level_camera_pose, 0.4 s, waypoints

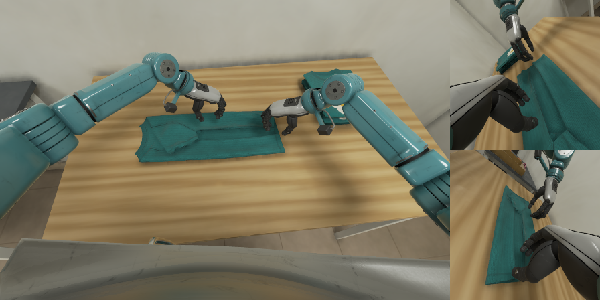R 161 522 383, 0 100 1, -90 0 44, 36, tips 15 21 124, 21 72 125, 4 73 125. L -50 519 432, -1 100 -1, -96 -1 -29, 36, tips 15 -21 125, 21 -73 125, 4 -73 126. Base. Camera 1401, 0 86 51, 100 0 0
R540631346500600501410500544036t500500500i500500500m500500500 L488630358499600499404499471036t500500500i500500500m500500500 B500500500

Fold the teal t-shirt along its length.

R541633337500600500400500507036t500500499 L497629369500600500404500474037 B500499500
